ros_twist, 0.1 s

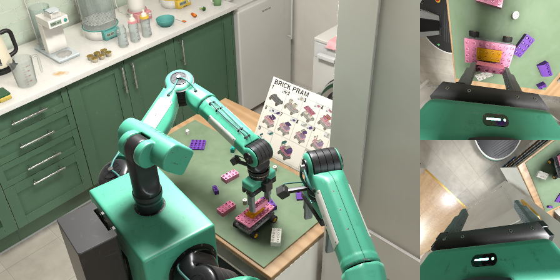R 363 -294 352, 0 0 -100, 30 96 0, 110. L 464 81 115, 0 0 -100, 99 16 0, 62. Base. Camera -309 -966 1314, 41 70 -58, 83 -55 -8

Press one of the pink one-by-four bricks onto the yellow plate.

right_twist: {linear: {x: 0.000, y: 0.000, z: 0.000}, angular: {x: 0.00, y: 0.00, z: 0.00}}
right_gripper: {position: 0.110}
left_twist: {linear: {x: -0.011, y: -0.018, z: -0.041}, angular: {x: 0.00, y: 0.00, z: 0.00}}
left_gripper: {position: 0.053}
cmd_vel: {linear: {x: 0.000, y: 0.000}, angular: {z: 0.00}}
